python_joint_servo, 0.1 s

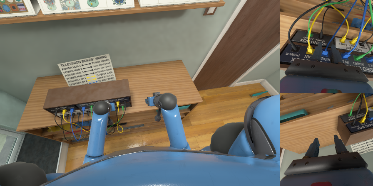R joints -13 -12 144 0 -101 16, 408 -137 215, 50 12 -86, 0 99 14, 50. L joints -16 -9 122 -7 -90 15, 452 135 114, 42 0 -91, 0 100 0, 30. Torso joints 702. Base. Camera 99 -12 833, 52 -9 -85, -17 -99 0
right.servo_j([-0.231, -0.214, 2.511, 0.006, -1.755, 0.274])
right.gripper.move(0.050)
left.servo_j([-0.281, -0.149, 2.136, -0.114, -1.563, 0.258])
left.gripper.move(0.030)
torso.move(0.702)
base.move(0.000, 0.000, 0.000)

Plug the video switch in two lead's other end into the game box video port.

right.servo_j([-0.231, -0.213, 2.510, 0.006, -1.755, 0.273])
left.servo_j([-0.284, -0.151, 2.142, -0.115, -1.567, 0.260])
